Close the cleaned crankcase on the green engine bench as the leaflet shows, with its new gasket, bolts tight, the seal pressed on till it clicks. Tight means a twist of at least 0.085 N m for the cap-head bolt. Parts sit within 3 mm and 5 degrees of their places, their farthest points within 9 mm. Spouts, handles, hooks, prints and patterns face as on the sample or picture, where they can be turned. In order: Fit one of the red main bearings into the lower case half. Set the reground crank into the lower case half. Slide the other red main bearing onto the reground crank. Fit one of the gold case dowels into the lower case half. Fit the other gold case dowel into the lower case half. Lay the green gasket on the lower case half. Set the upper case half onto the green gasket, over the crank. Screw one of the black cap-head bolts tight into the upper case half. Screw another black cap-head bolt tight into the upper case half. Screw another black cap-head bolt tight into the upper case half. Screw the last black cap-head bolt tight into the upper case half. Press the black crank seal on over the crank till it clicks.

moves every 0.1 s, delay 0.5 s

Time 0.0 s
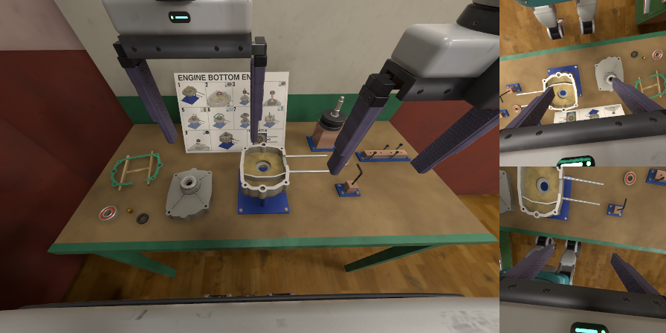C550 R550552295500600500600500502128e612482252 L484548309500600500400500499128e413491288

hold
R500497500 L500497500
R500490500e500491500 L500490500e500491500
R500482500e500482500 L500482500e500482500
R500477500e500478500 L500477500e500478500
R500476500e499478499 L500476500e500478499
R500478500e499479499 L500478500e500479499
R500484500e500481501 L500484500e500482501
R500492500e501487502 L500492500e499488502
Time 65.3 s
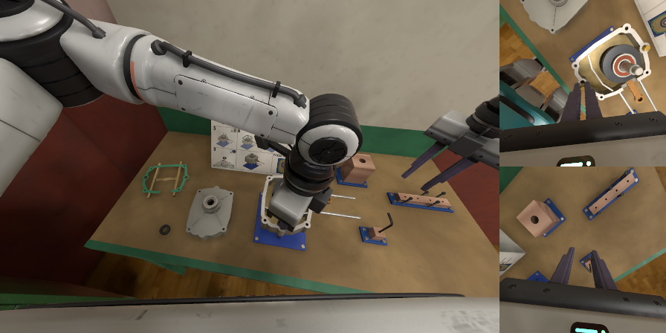C550 R611592315500600500556500417037e635531245 L520596290499600500560501580009e448513303

L499506500
L499508500
L500508500
L500507500
L500509500
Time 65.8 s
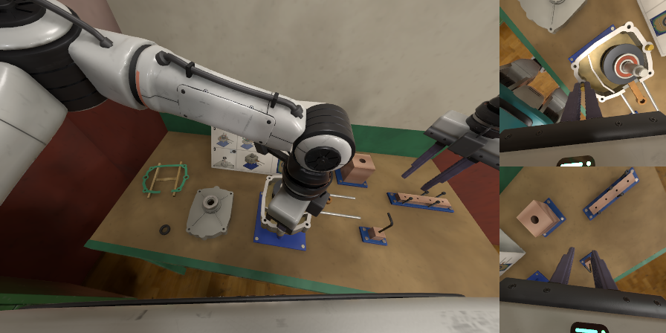C550 R611592315500600500556500417037e636531245 L520599290500600500560500580009e448515303

L500512500
L499513500
L499515500
L499516500
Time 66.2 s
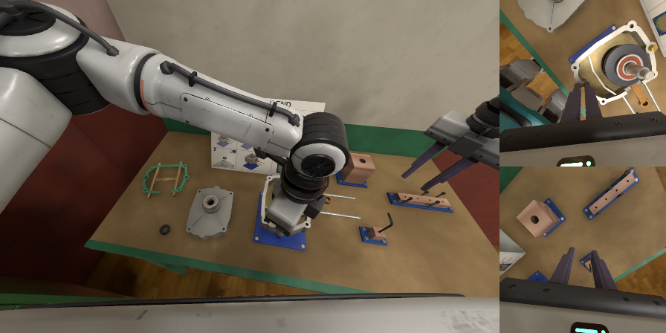C550 R611592315500600500556500417037e636531245 L520602290500600500560500580009e448516304

hold
hold
L499511500e502501500
L499507500
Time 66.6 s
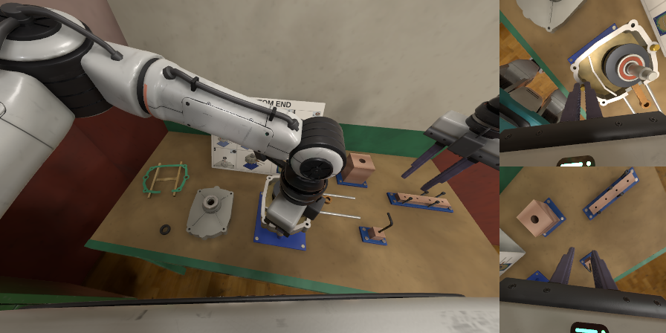C550 R611592315500600500556500417037e636531245 L520603290500600500560500580010e449517304

L499504500
L499501500500500500512
L500500500
hold
hold
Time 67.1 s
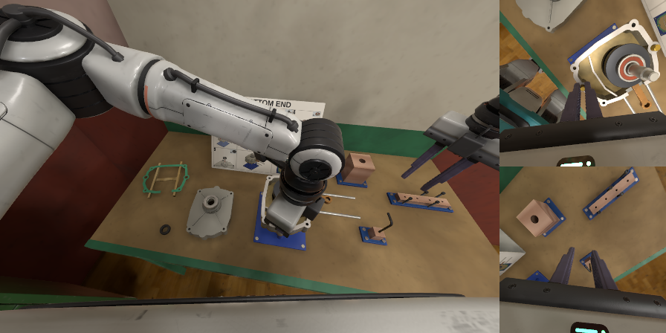C550 R611592315500600500556500417037e636531245 L520603290500600500560500580010e449517304

hold
hold
L500499500
L500491500
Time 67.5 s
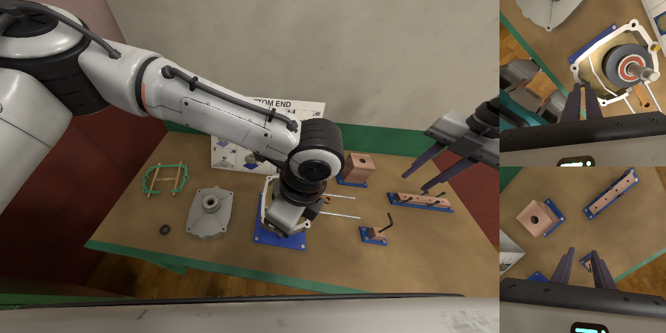C550 R611592315500600500556500417037e636531245 L520603289500600500560500580010e448517304

L498483501
L491477505500498500500
L483474512500496500500
L469480522500494500500
L459488529500492500508e456494497
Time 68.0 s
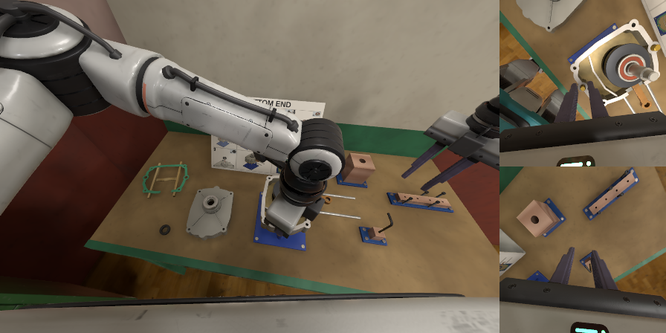C550 R611592315500600500556500417037e636531245 L520603289500600500560500580022e448517304

L453496532499491501500e454498495
L452502534499491501500e455503493
L452506534500491500500e457506491
L453508533501491500500
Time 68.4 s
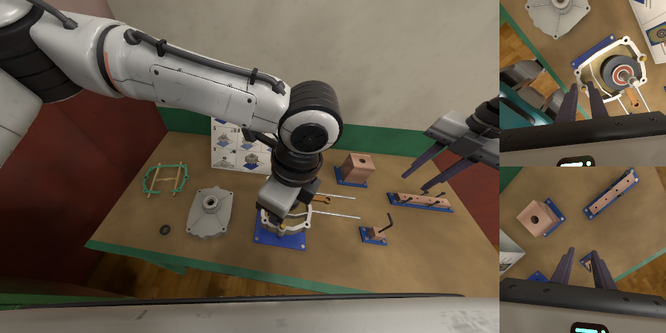C550 R611592315500600500556500417037e635531245 L514592294500600501557499582022e442512303

L453510532500491501500
L453511533500491501500
L453513533500491501500
L454514533501491501500e477508489
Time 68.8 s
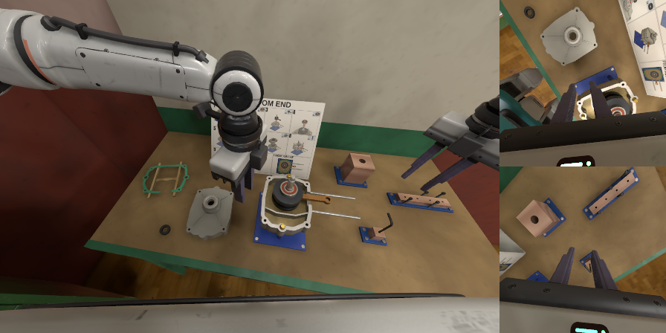C550 R611592315500600500556500417037e636531245 L496591306500600499546500589030e422512301

L454515532501491501500e481507490
L454515533501491500500e483510491
L455517533500491500500e487511493
L455519532500491500500
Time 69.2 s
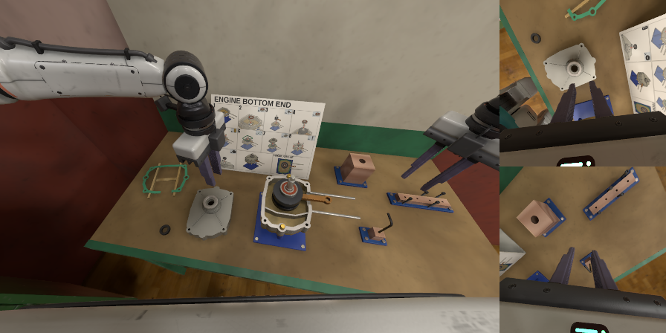C550 R611592315500600500556500417037e636531245 L473596323500600499532500595030e405516296

L455520531501491501500
L456521531501491501500
L457523531501492500500
L459526530501492500500
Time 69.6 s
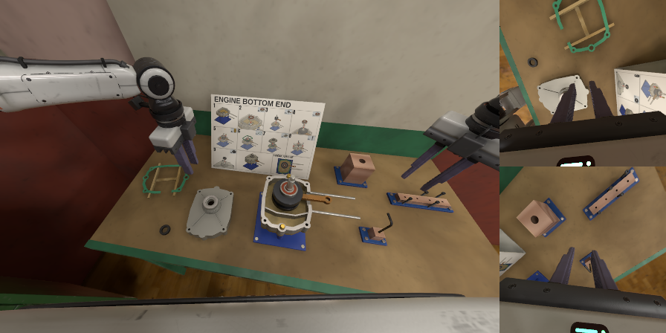C550 R611592315500600500556500417037e636531245 L452603338500600500518500598030e395521292

L463527527501493501500e510515508
L470527522501494501500
L482523515501496501500
L492518508501498500500
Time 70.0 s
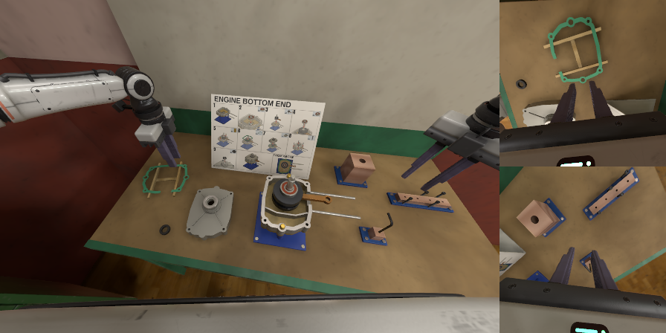C550 R611592315500600500556500417037e636531245 L432612352500600499504501600030e393527291

L498509504
hold
hold
hold
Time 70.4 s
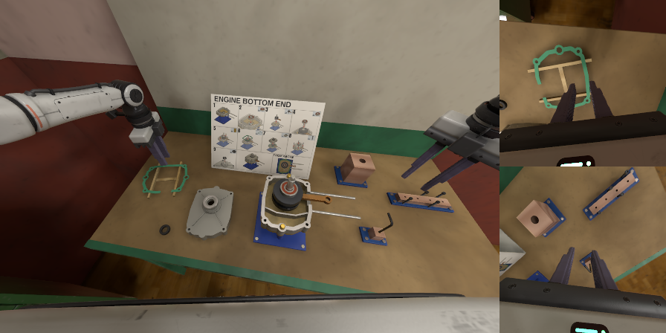C550 R611592315500600500556500417037e636531245 L418622362500600499495501600030e396535293

L500500500
hold
L500503500
L499509501
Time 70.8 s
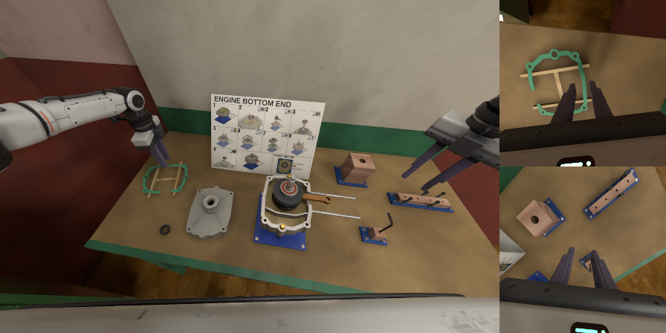C550 R611592315500600500556500417037e636531245 L415627364500600500493500600030e398538294

L499512502500499500500
L499513501
L499510500
L499507500
L500504500
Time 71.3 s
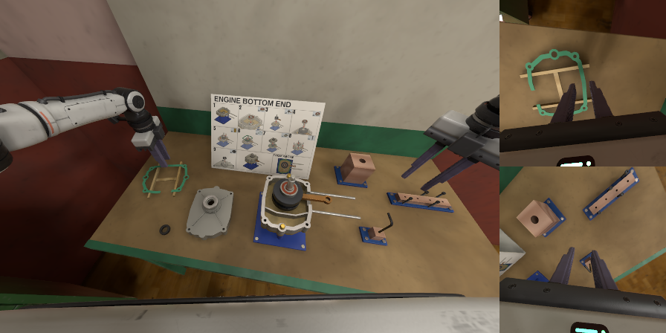C550 R611592315500600500556500417037e636531245 L415628364500600500493500600030e398538294

hold
hold
L500500500500500500497
hold
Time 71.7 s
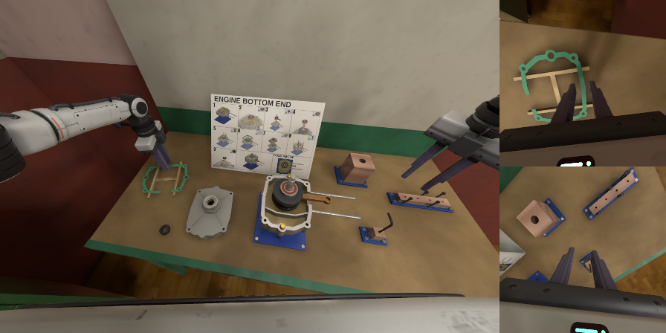C550 R611592315500600500556500417037e636531245 L415633365500600500492500600030e400541295

hold
L500500500500500500497
L500500500500500500497
L500500500500500500497
L500500500500500500497
L500500500500500500497
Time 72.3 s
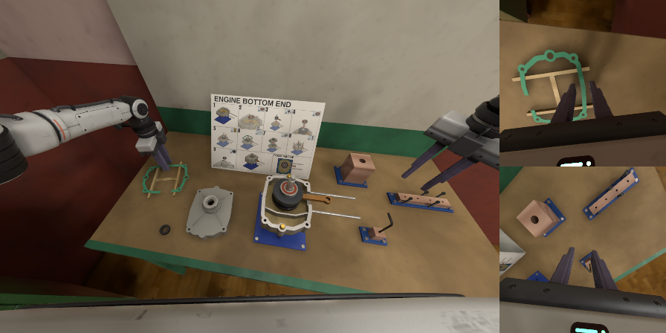C550 R611592315500600500556500417037e636531245 L415634365500600500492500600029e400542295

L500500500500500500497
L500500500500500500497
L500500500500500500497
L500500500500500500497
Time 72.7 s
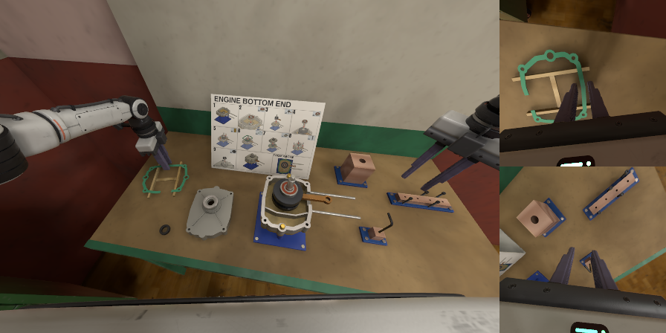C550 R611592315500600500556500417037e636531245 L415634365500600500492500600023e400542295

L500500500500500500497
L500500500500500500497
L500500500500500500497
hold
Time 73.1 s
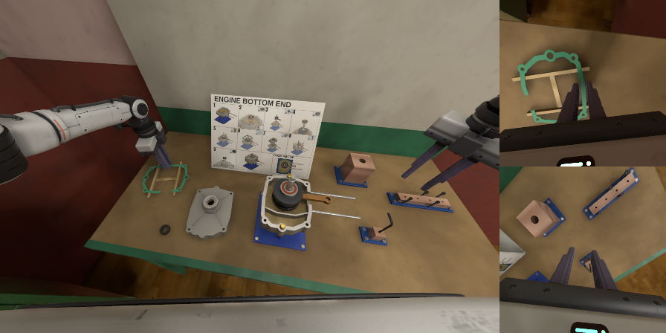C550 R611592315500600500556500417037e636531245 L415634365500600500492500600017e400542295

L500500500500500500497
hold
hold
hold
